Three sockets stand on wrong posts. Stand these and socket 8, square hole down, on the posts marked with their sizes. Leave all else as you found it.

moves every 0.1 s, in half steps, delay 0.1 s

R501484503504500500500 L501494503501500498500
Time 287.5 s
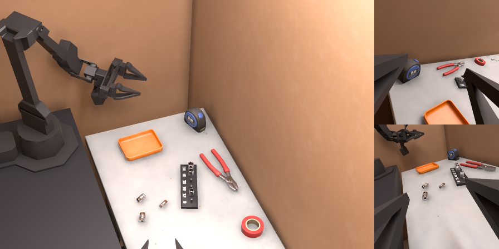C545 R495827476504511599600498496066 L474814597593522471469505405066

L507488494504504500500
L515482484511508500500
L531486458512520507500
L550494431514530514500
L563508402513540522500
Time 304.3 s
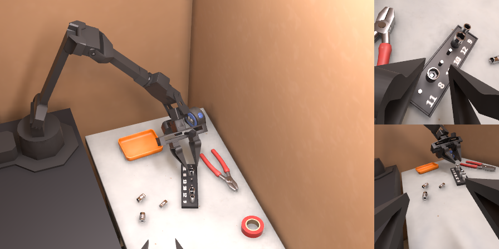C545 R496827476505511599600498496066 L509846551525574437406504467028

hold
L510500502
L510512502
L511522500
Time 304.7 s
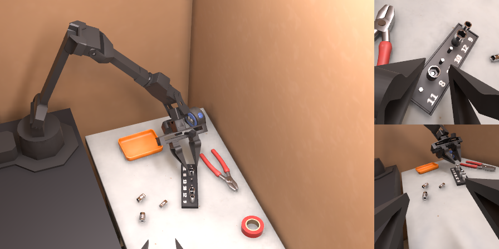C545 R496827476505511599600498496066 L509847551525574437405504468028

L511528500
L511524500
L509518499
L509510499
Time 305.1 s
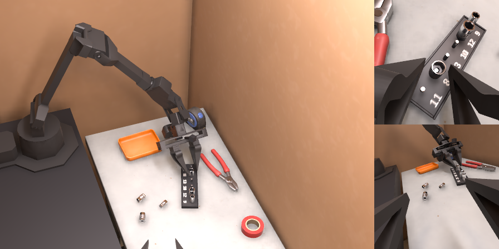C545 R496827476505511599600498496066 L509852551525574437405504468028

hold
hold
L507494498499500497472
hold
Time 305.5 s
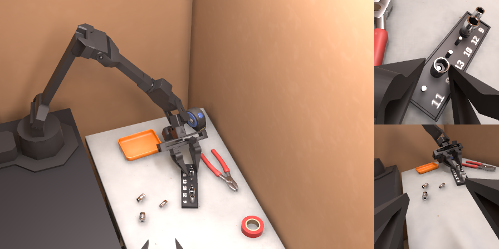C545 R496827476505511599600498496066 L509854551525574437405504468028

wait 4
L511466500500500494500
L513444499500500489500
L515428501
L514418503
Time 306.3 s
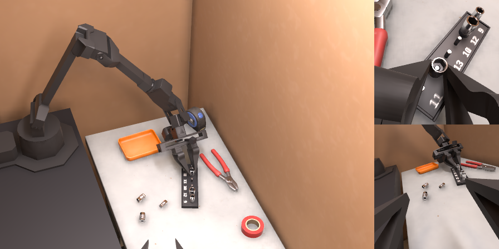C545 R496827476505511599600498496066 L509853551525574437406504467015

L504424512502500490500
L493438523501500492500
L492468531501500496500
L496498533500500500500
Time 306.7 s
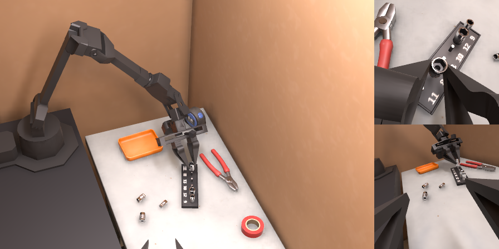C545 R496827476505511599600498496066 L509847552525574438405505468015

L505506526500500500500
L510510519
L513506511
hold
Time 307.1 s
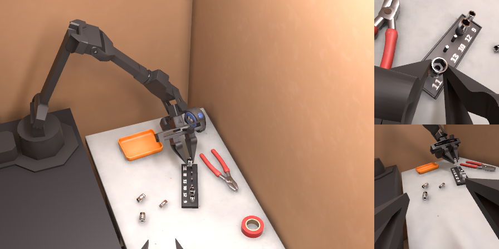C545 R496827476505511599600498496066 L508849557524574438405503468015

hold
hold
L511494504
L515496506
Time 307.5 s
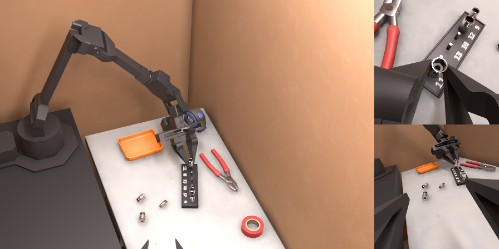C545 R496827476505511599600498496066 L508850557524574438405503468015

L517498506
L515498506
L511498504
L509498504
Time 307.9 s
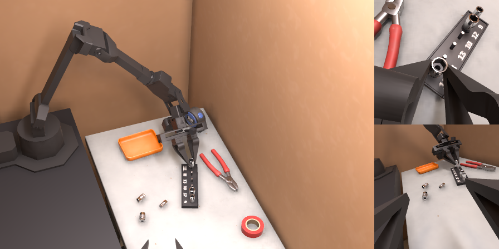C545 R496827476505511599600498496066 L509851558524574438405503468015

L509498504
hold
hold
hold
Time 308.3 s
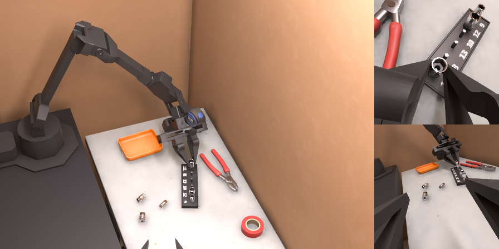C545 R496827476505511599600498496066 L509851558524574438405503468015

L506502502
L502510501
L502516501
L500516500
hold
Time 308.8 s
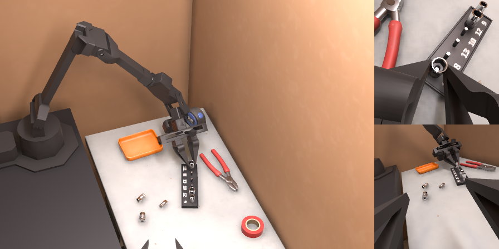C545 R496827476505511599600498496066 L509853558524574438405504468015

hold
hold
L500502500500500500510
L500502500500500500506
